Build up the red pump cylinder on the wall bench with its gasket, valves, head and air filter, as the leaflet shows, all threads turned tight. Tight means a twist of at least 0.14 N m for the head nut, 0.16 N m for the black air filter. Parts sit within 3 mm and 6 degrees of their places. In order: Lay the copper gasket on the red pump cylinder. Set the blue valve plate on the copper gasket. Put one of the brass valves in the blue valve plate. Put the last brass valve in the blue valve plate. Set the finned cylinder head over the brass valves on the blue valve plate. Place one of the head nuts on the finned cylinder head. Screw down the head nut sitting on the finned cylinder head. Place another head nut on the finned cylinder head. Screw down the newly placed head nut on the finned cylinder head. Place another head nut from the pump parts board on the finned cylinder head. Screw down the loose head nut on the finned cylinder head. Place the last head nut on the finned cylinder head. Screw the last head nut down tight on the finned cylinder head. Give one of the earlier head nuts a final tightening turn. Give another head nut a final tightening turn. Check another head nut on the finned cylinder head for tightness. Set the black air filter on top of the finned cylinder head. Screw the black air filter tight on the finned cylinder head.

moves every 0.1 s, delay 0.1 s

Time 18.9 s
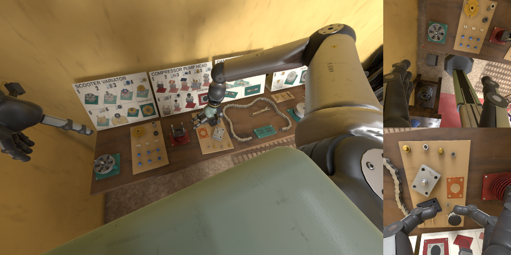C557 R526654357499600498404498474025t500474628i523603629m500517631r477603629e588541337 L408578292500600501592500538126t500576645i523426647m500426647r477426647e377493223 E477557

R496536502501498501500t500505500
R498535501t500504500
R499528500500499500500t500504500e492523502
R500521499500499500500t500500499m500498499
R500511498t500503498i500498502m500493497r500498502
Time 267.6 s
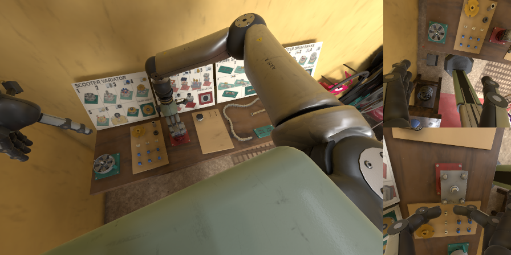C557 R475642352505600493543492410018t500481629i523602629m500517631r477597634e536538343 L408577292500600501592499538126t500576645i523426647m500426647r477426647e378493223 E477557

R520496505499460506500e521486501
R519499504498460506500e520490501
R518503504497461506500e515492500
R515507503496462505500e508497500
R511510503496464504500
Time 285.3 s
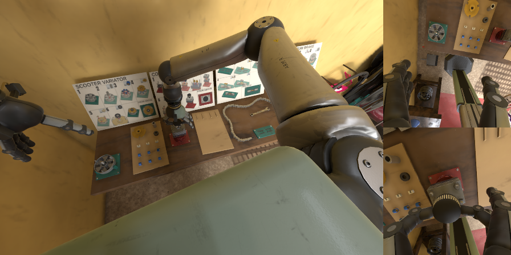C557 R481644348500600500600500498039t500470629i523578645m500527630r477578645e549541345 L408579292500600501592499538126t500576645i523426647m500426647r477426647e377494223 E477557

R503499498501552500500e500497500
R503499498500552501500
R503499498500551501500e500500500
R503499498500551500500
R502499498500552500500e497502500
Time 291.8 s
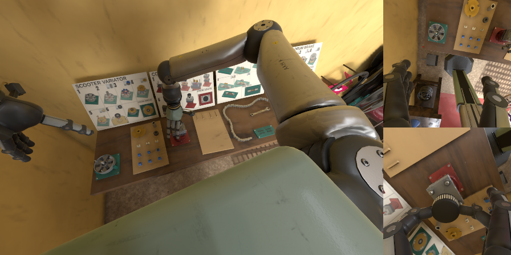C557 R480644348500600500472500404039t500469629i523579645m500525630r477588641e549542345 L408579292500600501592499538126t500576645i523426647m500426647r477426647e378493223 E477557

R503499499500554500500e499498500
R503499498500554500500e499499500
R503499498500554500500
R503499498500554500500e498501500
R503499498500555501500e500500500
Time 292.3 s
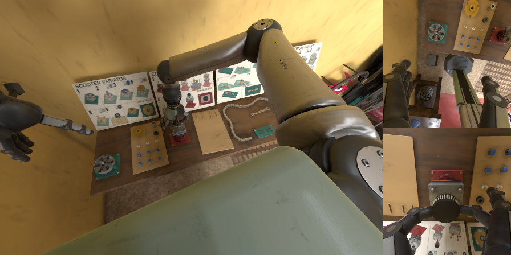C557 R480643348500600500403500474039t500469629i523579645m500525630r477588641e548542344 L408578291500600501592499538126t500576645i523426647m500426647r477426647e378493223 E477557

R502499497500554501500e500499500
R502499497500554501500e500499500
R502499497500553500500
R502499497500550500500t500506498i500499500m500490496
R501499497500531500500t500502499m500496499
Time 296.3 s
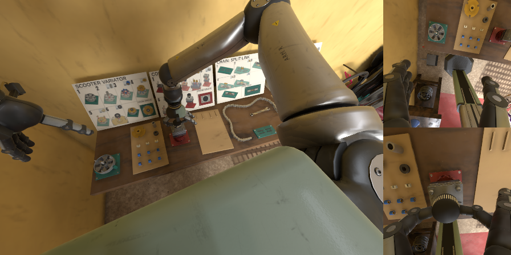C557 R481644348500600500598500518039t500469629i523593637m500525630r477592637e543528342 L408578292500600501592499538126t500576645i523426647m500426647r477426647e377493223 E477557

R501499499500554500500i500498502r500493504
R501499499500555501500i500496502r500493504
R501499499501555501500i500494503r500493504e504511502
R501500499500555500500
R501499499500555500500i500495503
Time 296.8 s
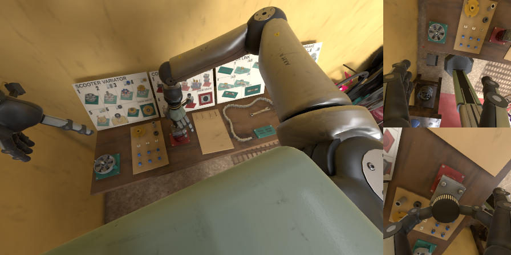C557 R481644348500600500567501426039t500469629i523586641m500525630r477582643e547536344 L408578292500600501592499538126t500576645i523426647m500426647r477426647e377493223 E477557

R502499499500554500500i500495502
R502500499500554501500e502510501
R502499499500554501500
R502499499500555500500e498502500
R502500499500554500500
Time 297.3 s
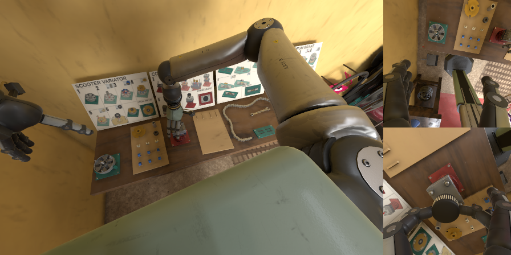C557 R481644348500600500462500407038t500469629i523579645m500525630r477580645e548542345 L408578292500600501592499538126t500576645i523426647m500426647r477426647e378493223 E477557

R502499499500555500500e498500500
R502499499500554501500e500497500
R502499499500554501500
R503499498500554500500e499502500
R502500498500555500500e498499500
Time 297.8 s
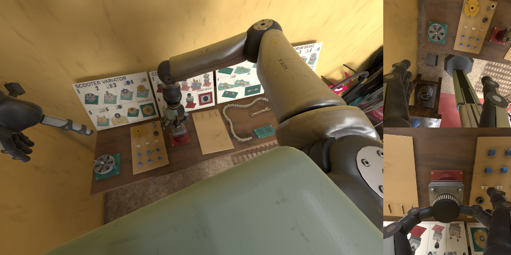C557 R480644348500600500401500484038t500469629i523579644m500525630r477580645e548542345 L408578292500600501592499538126t500576645i523426647m500426647r477426647e377493223 E477557

R502499498500554500500e498498500
R502499498500555501500e500498500
R502500498500554501500
R502499498500551500500t500506498i500499500m500490496
R502499498500531500500t500502499i500499500m500496499
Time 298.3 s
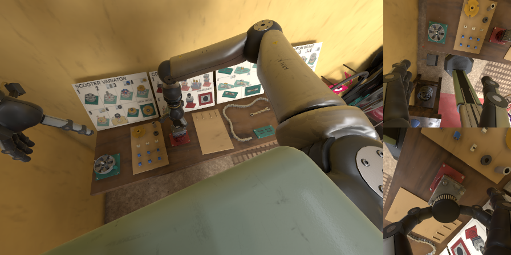C557 R481644349500600500435500576039t500469629i523579644m500525631r477580645e549544345 L408578292500600501592499538126t500576645i523426647m500426647r477426647e377493223 E477557

Rt500499500i500501500m500499500
Ri500501500m500501500
R500499498500495500500t500499500
R500500498500478500500t500498500e494495499
R500500498500459500500t500496500m500502500
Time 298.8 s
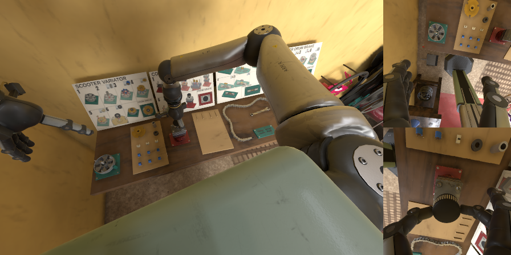C557 R481644349500600500447500585042t500468629i523579644m500528631r477580645e549545345 L408578292500600501592499538126t500576645i523426647m500426647r477426647e377493223 E477557

R500499498500450500500t500496501m500503500
R501499499500447500500t500497500m500503499e493487498
R501499499500447500500t500499500i500501499r500502499
R501499498500448500500t500501500i500512493m500501500r500512493
R501499498500447500500i500514492r500514492
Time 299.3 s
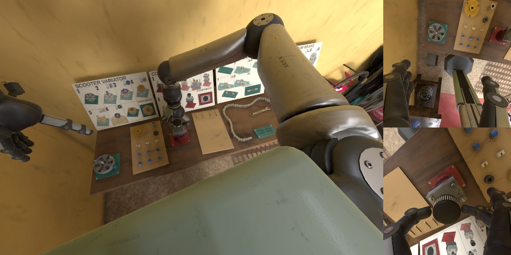C557 R481644348500600500400500504049t500464629i523579644m500531630r477580644e547537344 L408578292500600501592499538126t500576645i523426647m500426647r477426647e377493223 E477557

R501499499500447500500t500502499i500518489r500513491e493488498
R501499499500448500500i500513491r500511492
R501499499501448500500r500509492e492487497
R502500498501447499500t500501500i500505496r500507494
R502499499500447499500r500504496
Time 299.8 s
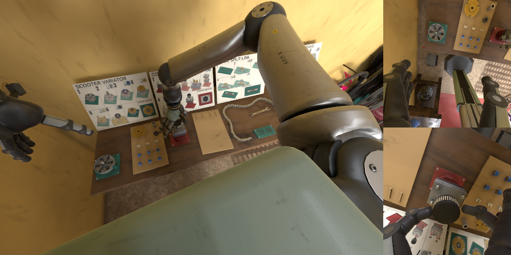C557 R481644348500600500434500425048t500466629i523599632m500532631r477598633e544532343 L408579292500600501592499538126t500576645i523426647m500426647r477426647e377494223 E477557

R502499499500448500500i500502498
R501499499500447500500e497494498
R502499499500448500500r500501500e498498499
R502499499500447500500e499502500
R502499500500447500500e499501500
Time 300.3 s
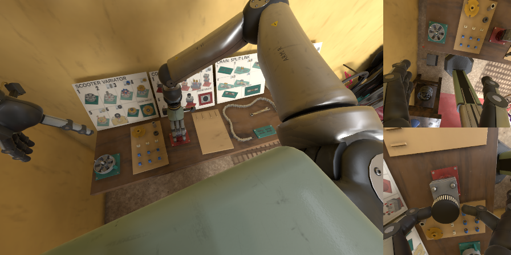C557 R481644348500600500527500404048t500466629i523602629m500532631r477602629e542528342 L408578292500600501592499538126t500576645i523426647m500426647r477426647e377493223 E477557

R502500500500448500500e500504501
R501499500500447500500
R502499499501447500500e499502500
R501499499501446500500
R501500500500448499500e499503501
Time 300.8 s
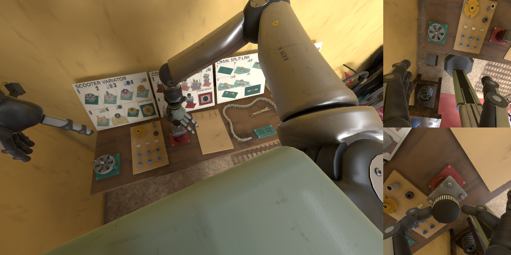C557 R481644348500600500596500471047t500467629i523602629m500532631r477603629e543528342 L408578292500600501592499538126t500576645i523426647m500426647r477426647e377493223 E477557

R501499501500448499500
R501499500500447500500e501503501
R501499500500448500500
R501500499500448500500m500498500e501504501
R500499500500447500500t500504500m500495500
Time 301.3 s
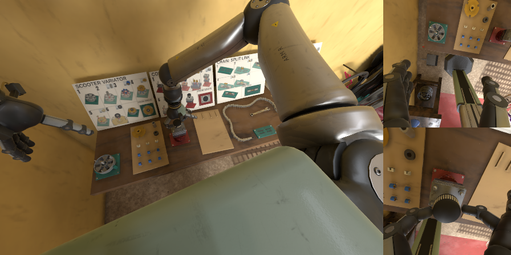C557 R481644348500600500577500563047t500467629i523602629m500532631r477602629e542528342 L408579292500600501592499538126t500576645i523426647m500426647r477426647e377493223 E477557

R501499500500451500500m500495500
R500498500501470500500m500495500
R501499499500490500500m500498500
Rt500504499i500499501m500495498
Rt500507498i500497503m500491496r500496503
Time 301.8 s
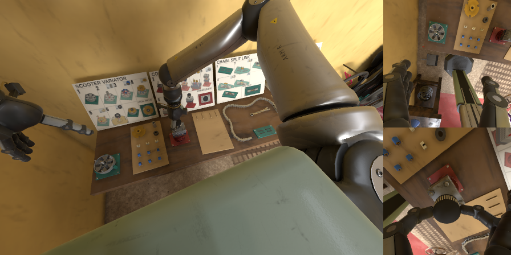C557 R481644349500600500521500598041t500469629i523602629m500528631r477602629e541526341 L408578292500600501592499538126t500576645i523426647m500426647r477426647e377493223 E477557

Rt500509497i500494505m500487495r500493506
Ri500494505m500488495
Ri500494505r500494505
Ri500494505r500494505
R502499499i500493505r500494505
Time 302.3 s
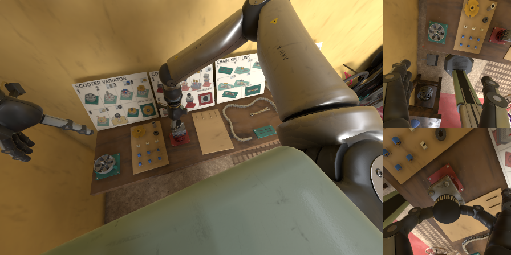C557 R481644349500600500522500598039t500470629i523595635m500527630r477595636e541526341 L408578292500600501592499538126t500576645i523426647m500426647r477426647e377493223 E477557

Ri500493504
R502499500i500493504r500497502
Ri500493504
Ri500493504
Ri500493504r500501499
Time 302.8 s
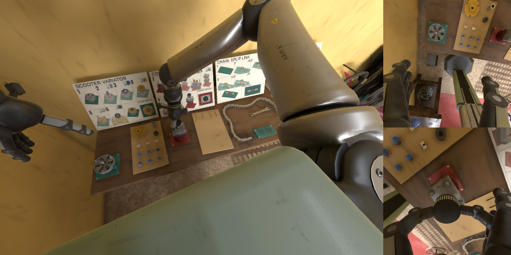C557 R481644349500600500522500598039t500470629i523586641m500527630r477588641e541526341 L408578292500600501592499538126t500576645i523426647m500426647r477426647e377493223 E477557

R502500499500511500500t500509497m500487495
R502500499500532500500i500497501m500486495
R503500499500547500500
R503500499500551500500i500499500
R503500499501551500500
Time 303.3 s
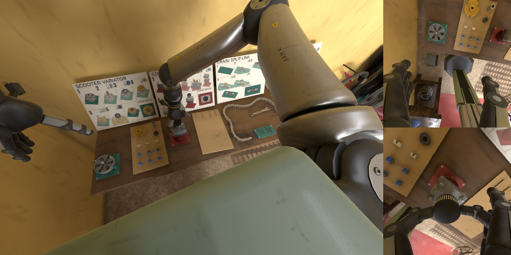C557 R481644349500600500559500581038t500470629i523579645m500526630r477584643e543529342 L408578292500600501592499538126t500576645i523426647m500426647r477426647e377493223 E477557

R503500498501553501500
R503500498500553501500e506513503
R503500498499552500500
R503500498500551500500
R503500498500552500500
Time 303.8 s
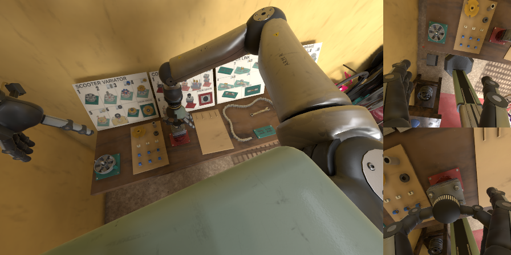C557 R481644348500600500600500496038t500470629i523578645m500526630r477584643e547536344 L408579292500600501592499538126t500576645i523426647m500426647r477426647e377494223 E477557

R503500498500553500500e502510501
R502500498500552500500
R502500498500552500500
R502500498500552501500e502506501
R502500498500553501500e500500500
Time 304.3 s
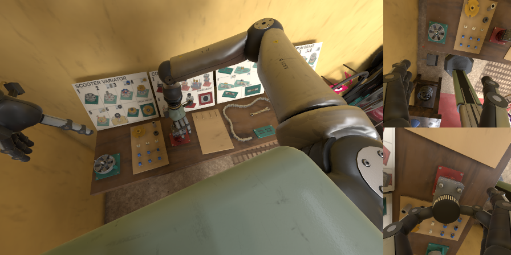C557 R481644348500600500553500415038t500470629i523578645m500526630r477584643e549542345 L408578292500600501592499538126t500576645i523426647m500426647r477426647e378493223 E477557

R502500498500552500500
R502499498500552500500e498500500
R501500498500552500500
R501500498500552500500e497500500
R502499499500552501500e497498499
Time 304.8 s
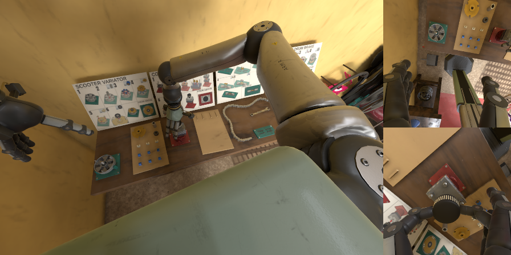C557 R481645348500600500458500409038t500470629i523578645m500526630r477584643e549543345 L408579292500600501592499538126t500576645i523426647m500426647r477426647e377494223 E477557

R502499499500545501500
R502499499500530500500
R502500499500520500500
R502500498501516500500e498499500
R502499498500515500500e498492500
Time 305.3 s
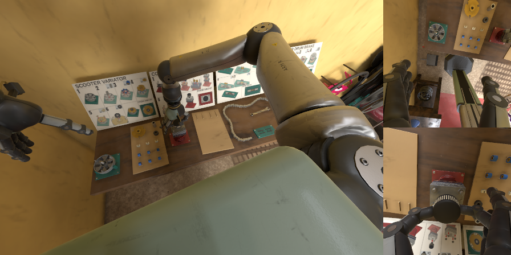C557 R481644348500600500408500461038t500470629i523578645m500526631r477584643e549543345 L408578292500600501592499538126t500576645i523426647m500426647r477426647e377493223 E477557

R501499498500516500500
R501500499500516500500e498499500
R502499499500516501500
R502499498500516501500
R501500499500516500500
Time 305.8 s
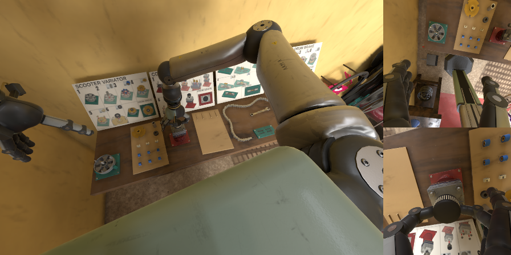C557 R481644348500600500401500487038t500470629i523578645m500527631r477584643e549542345 L408579292500600501592499538126t500576645i523426647m500426647r477426647e377493223 E477557

R501499499500516500500
R501499499501516500500e498499500
R501500499500514500500e498495500
R501499499500509500500
R501499499500499500500
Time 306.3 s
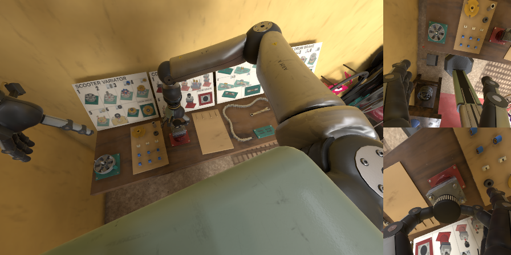C557 R481644348500600500401500517038t500471629i523578645m500527631r477584643e548542345 L408578292500600501592499538126t500576645i523426647m500426647r477426647e377493223 E477557

hold
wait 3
Rt500508497i500499500m500489496
Rt500503499i500499500m500495499r500502499
Rt500499500i500501500m500500501r500501500
Ri500501500m500501500
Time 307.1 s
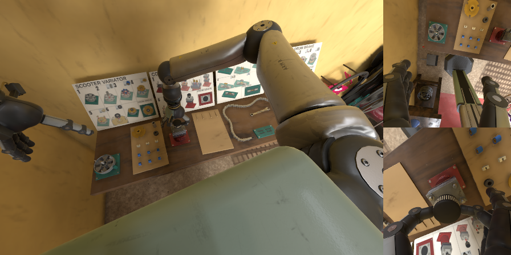C557 R481644348500600500401500514039t500470629i523577645m500527631r477584643e548542345 L408579292500600501592499538126t500576645i523426647m500426647r477426647e377493223 E477557

Rt500499500
Rt500499500r500499500
Rt500497500i500504498m500503500r500503498
Rt500493504i500510495m500507503r500508495
Rt500493505i500515491m500509505r500513492
Rt500496503i500515491m500505504r500510493
Rt500499501i500513491r500509492
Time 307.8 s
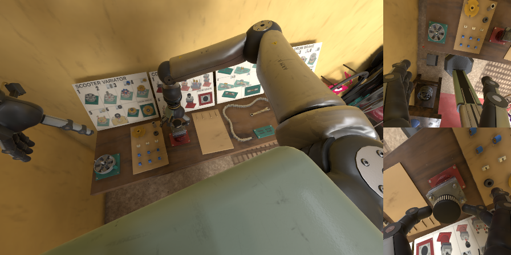C557 R481644348500600500401500514053t500464632i523587640m500534634r477591638e548542345 L408579292500600501592499538126t500576645i523426647m500426647r477426647e377493223 E477557

Ri500509493r500507494
Ri500505495r500506494
Rt500499500i500503497r500507494
Rt500499500i500504496r500504496
Ri500502498r500504496
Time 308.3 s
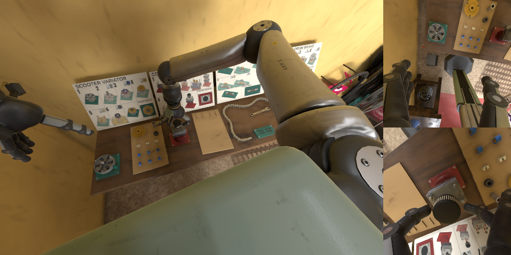C557 R481644348500600500401500514056t500462634i523599633m500536636r477600632e548542345 L408579292500600501592499538126t500576645i523426647m500426647r477426647e377493223 E477557

R501497499r500502498
R501484499
R501469499e501475497
R501466498t500501500i500505495e501470496
R501469497e499472495
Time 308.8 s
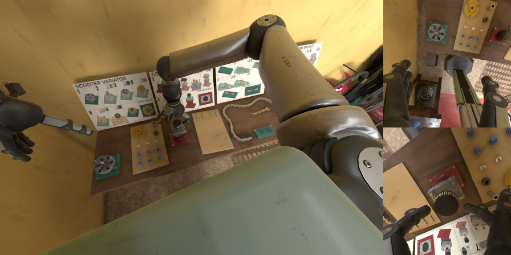C557 R481638348500600500401500514057t500462634i523597634m500536636r477603629e549537344 L408578292500600501592500538126t500576645i523426647m500426647r477426647e377493223 E477557

R502472494e501475495
R502473492e502478495
R503473490e504482495
R504473488e504480494
R504474486e502476492
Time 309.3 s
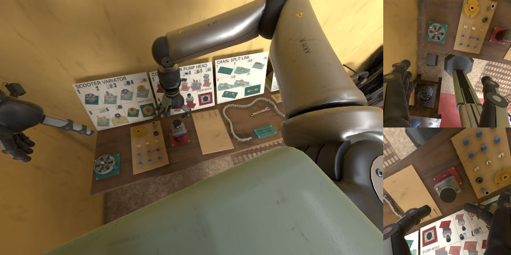C557 R481622345500600500401500514056t500462634i523598634m500536636r477603629e551524341 L408579292500600501592499538126t500576645i523426647m500426647r477426647e377494223 E477557

R503474486e502477492
R503478488e503484494
R503483491
R502494494
R502504496
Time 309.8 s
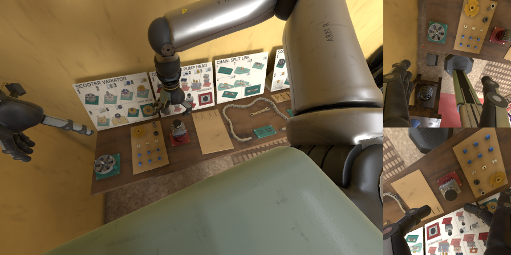C557 R482610339500600500401500514056t500462634i523598633m500536636r477603629e553514338 L408579292500600501592499538126t500576645i523426647m500426647r477426647e377494224 E477557

R501506498
hold
hold
hold
hold
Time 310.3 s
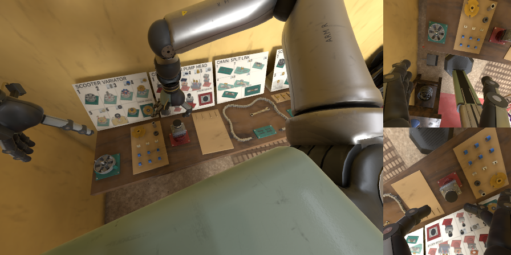C557 R483612339500600500401500514056t500462634i523598633m500536636r477603629e553515338 L408579292500600501592500538126t500576645i523426647m500426647r477426647e377494223 E477557

hold
hold
hold
hold
hold
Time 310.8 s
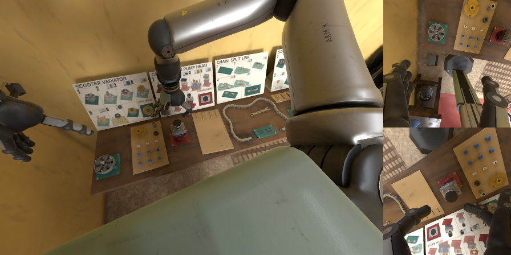C557 R482612339500600500401500514056t500462634i523598633m500536636r477603629e553515338 L408579292500600501592499538126t500576645i523426647m500426647r477426647e377494224 E477557

hold
hold
hold
hold
hold
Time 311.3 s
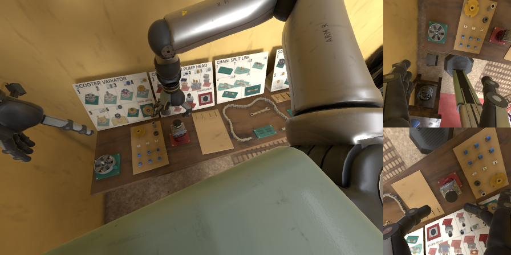C557 R482612339500600500401500514056t500462634i523598633m500536636r477603629e553515338 L408579292500600501592499538126t500576645i523426647m500426647r477426647e377494224 E477557

done
